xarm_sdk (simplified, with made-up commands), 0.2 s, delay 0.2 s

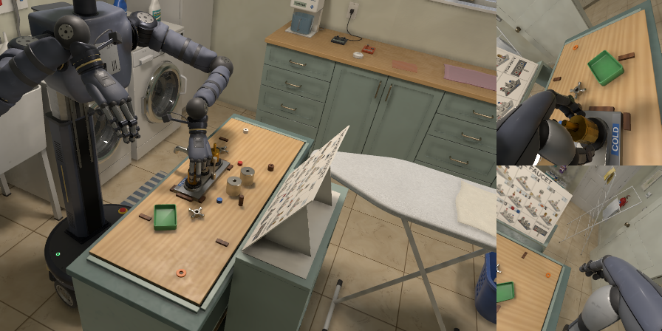R 529 -305 1259, 0 0 -100, 100 0 0, 96, tips 15 -12 123, 21 106 124, 4 106 125, -13 107 122, -28 104 102. L 520 10 932, -1 2 -100, -72 70 2, 44, tips 15 -17 124, 25 -76 125, 6 -76 125, -10 -43 56, -22 -41 51. Base. Camera 1193 -858 1774, -39 72 -58, 83 55 12
right.set_servo_cartesian([528.7, -305.1, 1258.6, 180.0, 0.0, 90.0])
right.set_gripper_position(850)
right.move_thumb(14.9, -12.0, 123.1)
right.move_index(21.1, 105.6, 124.2)
right.move_middle(3.9, 106.3, 125.3)
right.move_ring(-12.6, 106.7, 121.6)
right.move_little(-28.2, 104.4, 102.2)
left.set_servo_cartesian([519.9, 9.8, 932.0, 179.1, 0.5, -134.2])
left.set_gripper_position(388)
left.move_thumb(15.5, -17.2, 124.2)
left.move_index(24.8, -76.0, 125.4)
left.move_middle(5.7, -75.9, 125.4)
left.move_ring(-10.1, -43.3, 55.8)
left.move_little(-21.8, -41.3, 50.8)
base.move(0.0, 0.0, 0.0)

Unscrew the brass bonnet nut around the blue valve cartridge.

right.set_servo_cartesian([528.8, -305.6, 1258.6, 180.0, 0.0, 90.0])
left.set_servo_cartesian([521.2, 9.4, 934.1, 179.9, 0.1, -171.4])
left.set_gripper_position(395)
left.move_thumb(15.6, -16.9, 124.2)
left.move_index(23.8, -76.9, 125.4)
left.move_ring(-10.0, -42.0, 61.3)
left.move_little(-21.0, -39.4, 57.5)
